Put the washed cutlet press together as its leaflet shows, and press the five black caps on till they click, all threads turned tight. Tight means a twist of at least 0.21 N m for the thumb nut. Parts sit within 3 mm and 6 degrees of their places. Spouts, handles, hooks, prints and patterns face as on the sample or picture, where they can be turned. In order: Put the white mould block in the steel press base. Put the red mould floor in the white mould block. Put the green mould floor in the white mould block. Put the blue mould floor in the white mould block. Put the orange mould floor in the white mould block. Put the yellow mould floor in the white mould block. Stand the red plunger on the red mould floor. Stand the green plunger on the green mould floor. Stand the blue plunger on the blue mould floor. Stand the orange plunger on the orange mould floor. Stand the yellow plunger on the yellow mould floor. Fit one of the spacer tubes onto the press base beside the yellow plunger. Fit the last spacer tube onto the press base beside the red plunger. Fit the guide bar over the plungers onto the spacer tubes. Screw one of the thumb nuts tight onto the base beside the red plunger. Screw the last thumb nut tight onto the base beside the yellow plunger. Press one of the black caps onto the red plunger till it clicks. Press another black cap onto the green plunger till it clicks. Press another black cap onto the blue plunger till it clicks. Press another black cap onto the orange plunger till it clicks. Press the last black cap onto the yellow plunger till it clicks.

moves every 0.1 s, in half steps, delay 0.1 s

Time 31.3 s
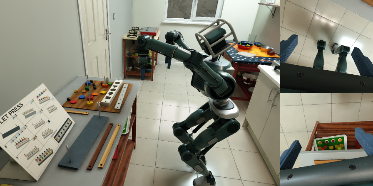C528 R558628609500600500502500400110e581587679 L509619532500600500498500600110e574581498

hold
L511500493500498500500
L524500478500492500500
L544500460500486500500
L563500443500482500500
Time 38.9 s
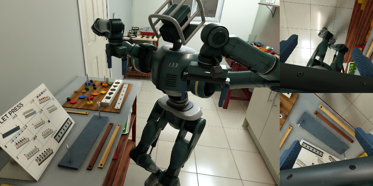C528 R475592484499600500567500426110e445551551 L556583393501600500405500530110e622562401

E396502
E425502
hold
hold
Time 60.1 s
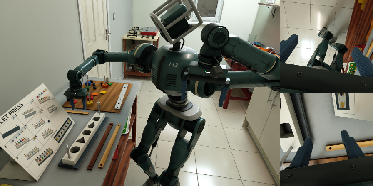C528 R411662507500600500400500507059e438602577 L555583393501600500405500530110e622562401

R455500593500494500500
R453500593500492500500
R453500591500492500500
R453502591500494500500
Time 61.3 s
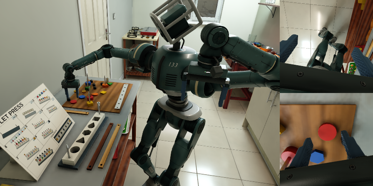C528 R387674557500600500400500493059e448599595 L555583393501600500405500530110e622562401

hold
hold
R500500498
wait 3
R500502498
hold
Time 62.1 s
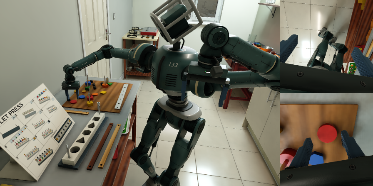C528 R387675557500600500400500493059e448599594 L556583393501600500405500530110e622562401

hold
hold
R498514504
R497528506
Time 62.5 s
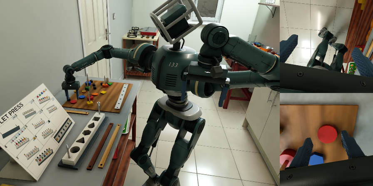C528 R387677557500600500400500493059e448600594 L556583393501600500405500530110e622562401

R498530504
R500524500
R500514500
hold
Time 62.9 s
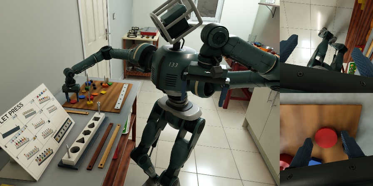C528 R387682557500600500400500493059e447601593 L556583393501600500405500530110e622562401

hold
R500500498500500500460
R500500498500500500460
R500500500500500500460
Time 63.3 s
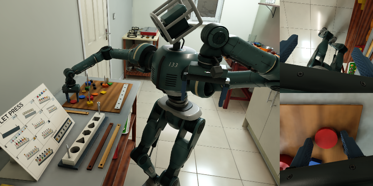C528 R387682557500600500400500493048e447601593 L556583393501600500405500530110e622562401

R500500500500500500460
R500500500500500500490
R500500500500500500490
R500500500500500500490
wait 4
R502482498
R505462493
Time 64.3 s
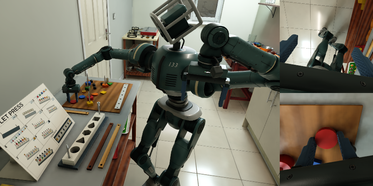C528 R387682557500600500400500493043e447601593 L555583393501600500405501530110e622562401

R520454468500502500500
R537456442
R547466425500502500500
R552478418500502500500e491496491
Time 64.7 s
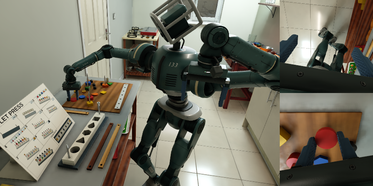C528 R393672548500600500400500494043e448599594 L556583393501600500405501530110e622562401

R555488412500502498500e484498480
R555492412500504498500
R555496412
R553496412498502500500
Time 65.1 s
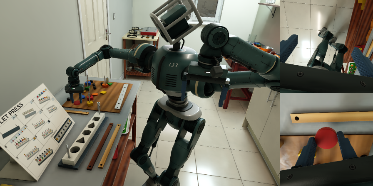C528 R404670529500600501400500497043e444600589 L555583393501600500405501530110e622562402

R551496409500502500500
R547496407500502500500
R542496404500502500500
R538496404498502498500
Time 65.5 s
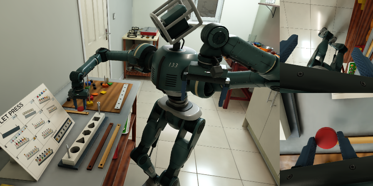C528 R415669509500600500400500498043e438603577 L555583393501600500405501530110e622562402

R534496403498502500500
R530498403500502500500
R524498400500504500500
R520496400e489506406
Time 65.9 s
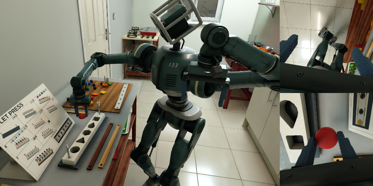C528 R422668488500600500400500500043e434607558 L556583393501600500405501530110e622562402

R516496399e494500401
R512496397500502500500
R508498396
R506498398498502502500
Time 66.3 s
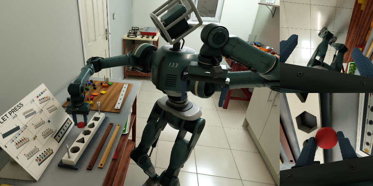C528 R425667465501600501400501502043e434607536 L556583393501600500405501530110e622562402

R504498398498504502500
R504498398
R504502402
R503508410500502502500
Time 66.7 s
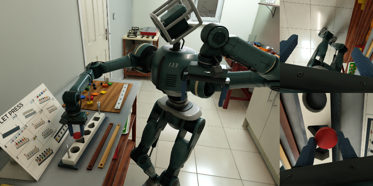C528 R426667443501600500400501504043e442607513 L555583393501600500405501530110e622562402

R502514436
R501518462
R498512484
hold
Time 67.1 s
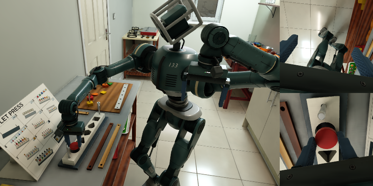C528 R426670430500600500400500505043e449608501 L556583393501600500405501530110e622562402

hold
hold
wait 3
R500502502
hold
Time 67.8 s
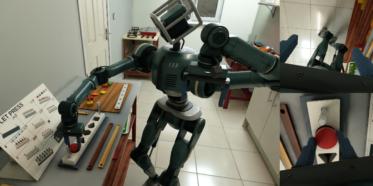C528 R426670430500600500400500505043e449608501 L556583393501600500405500530110e622562402

R500500500
hold
R500500500
R500504500
R502508500
R502512500
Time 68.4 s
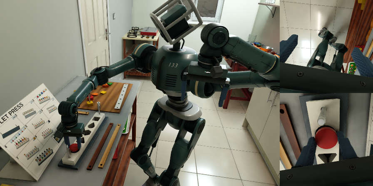C528 R426671431500600500400500505043e449608501 L555583393501600500405500530110e622562402

R500512500
R500510500
R500510500
hold
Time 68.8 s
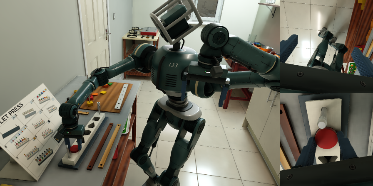C528 R426674431500600500400500505043e450609501 L556583393501600500405500530110e622562402

hold
hold
R500500500500500500510
hold
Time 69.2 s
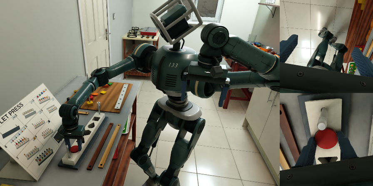C528 R426674431500600500400500505048e450610501 L556583393501600500405500530110e622562402

hold
hold
hold
hold
R501480506
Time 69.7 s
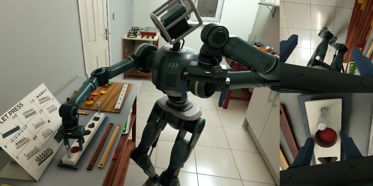C528 R426674431500600500400500505053e450610501 L556583393501600500405500530110e622562402

R504464519
R508464549
R515476580
R518484601
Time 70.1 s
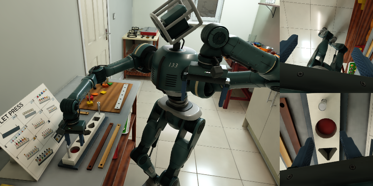C528 R428668438499600500400499505053e441607514 L556583393501600500405500530110e622562402

R521490609
R521492611
R521492611
R521492611
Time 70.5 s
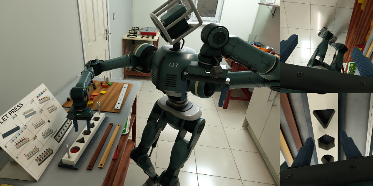C528 R432665461499600500400499505053e434607539 L556583393501600500405500530110e622562402

R521492611
R519492611502502496500
R519492611502504496500
R517492609500506498500
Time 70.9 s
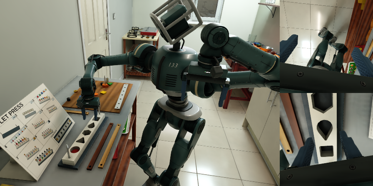C528 R436663485500600500400500506053e434605563 L556583393501600500405500530110e622562402

R517492609500510500500
R517492611502512500500
R517492611502512498500
R515492611500512498500
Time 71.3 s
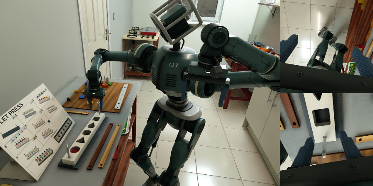C528 R440661509499600500401499513053e443600586 L555583393501600500405500530110e622562402

R513492610500512498500
R513492608500512500500
R511492608500512500500
R511492610502512500500
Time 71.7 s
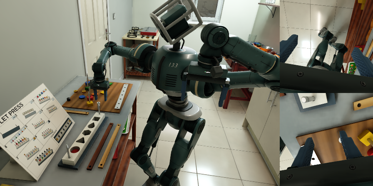C528 R444659533500600499402500522053e461592608 L555583393501600500405500530110e622562402

R509492610502512500500e608464569
R507492610500512500500
R507492610500512500500
R505492611502510498500
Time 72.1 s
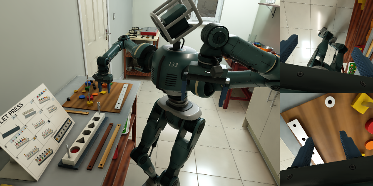C528 R446658557499600499405500531053e486584621 L556583393501600500405501530110e622562401

R503490609500508500500e603476518
R499490611500506500500e597482514
R497490612e580490506
R493492610502500500500e562492501
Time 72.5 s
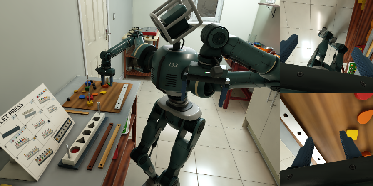C528 R447655581500600499407500536053e506580624 L556583393501600500405500530110e622562402

R491492610e550496500
R489492611e538500501
R487492611e522500499
R485496609e510502499
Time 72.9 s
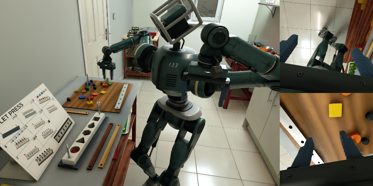C528 R445654605500600499407500536053e515579624 L556583393501600500405500530110e622562401

R485502607e500512502
R486522603
R487548593
R490572567
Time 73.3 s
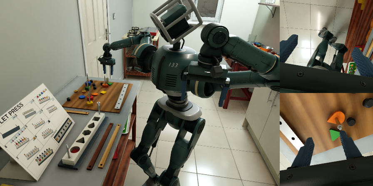C528 R442657628501600499407501536053e513583624 L556583393500600500405500530110e622562402

R493586543e475542505
R495576522502500502500
R497554506502500502500
R500528500
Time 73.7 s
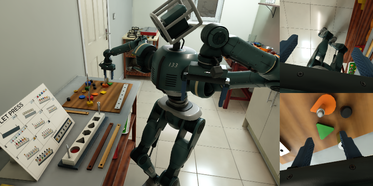C528 R441673637500600499407500536053e509590625 L555583393501600500405500530110e622562402

hold
hold
hold
R502516500
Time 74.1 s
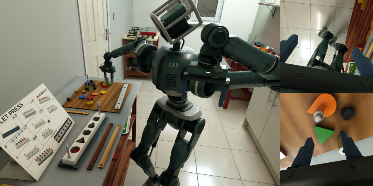C528 R441675637500600500407500536053e509590625 L556583393501600500405500530110e622562402

R502530498
R502532498500498500500
R502524500
R500514500
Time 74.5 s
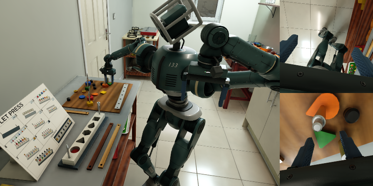C528 R442681636500600500406500535053e507592625 L555583393501600500405500530110e622562402

hold
hold
R500500500500500500460
R500500500500500500460
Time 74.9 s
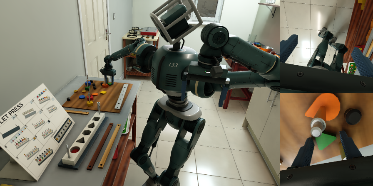C528 R441682636500600500406500535051e507593625 L556583393501600500405500530110e622562402

R500500500500500500460
R500500500500500500460
R500500500500500500490
R500500500500500500490
R500500500500500500490
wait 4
R500480500
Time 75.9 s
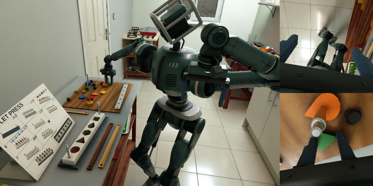C528 R441682636500600500406500535039e507593625 L556583393501600500405500530110e622562402

R500456500e516486500
R500430496e522474499
R501412492e520468498
R498402482
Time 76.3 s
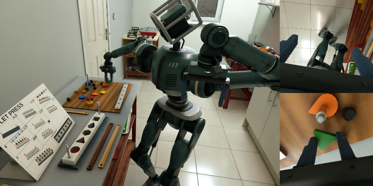C528 R441671636500600500406500535039e511587625 L556583393501600500405501530110e622562402

R496404469
R495424445
R492450418500496500500
R490480402500490500500e488492499
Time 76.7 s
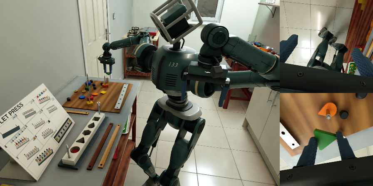C528 R440652627499600500406499535039e513579624 L556583393501600500405501530110e622562401

R488502396498484498500e476504501
R487510394498482500500e466504500
R489510394498482500500e460502499
R491510394498482500500e454504498
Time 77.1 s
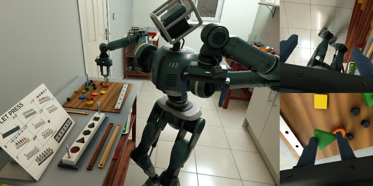C528 R438652604500600500403500523039e506580624 L555583393501600500405501530110e622562402

R491510394500480500500e440508495
R489510394500480500500e432512492
R489510394498482500500e429516489
R491510394498482500500
